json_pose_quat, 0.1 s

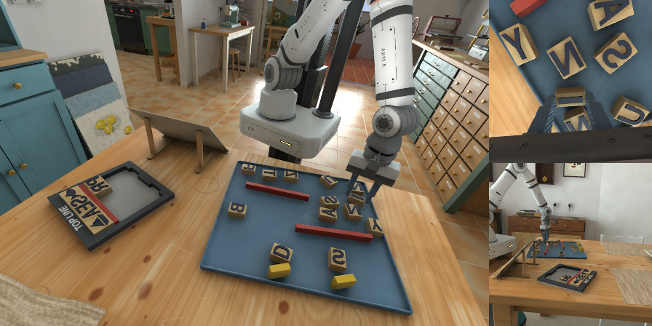R 284 399 35, 0 1 -100, 8 -100 -1, 41. Base. Camera 865 386 460, -68 -43 -59, -58 81 8
{"arm": {"position": [0.284, 0.399, 0.035], "rotation": [0.004, -0.999, -0.042, -0.002], "gripper": 0.041}, "base": [0.000, 0.000, 0.000]}

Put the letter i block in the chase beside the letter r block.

{"arm": {"position": [0.284, 0.399, 0.040], "gripper": 0.033}}
